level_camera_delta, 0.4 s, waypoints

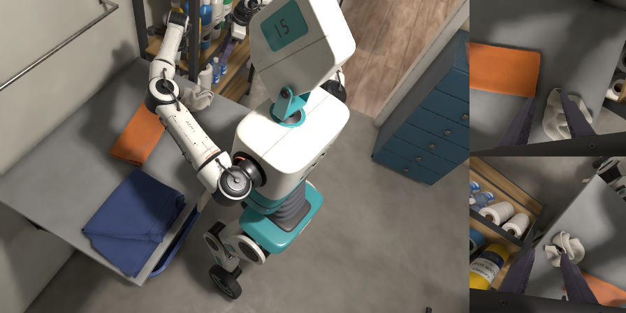R 53 827 1021, -28 96 2, 2 3 -100, 48. L -143 885 914, -14 99 0, 1 0 100, 48. Base. Camera 1201, 10 83 55, 99 -12 0

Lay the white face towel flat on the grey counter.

R501512509498527508497 L502568525495524508500 B500500500
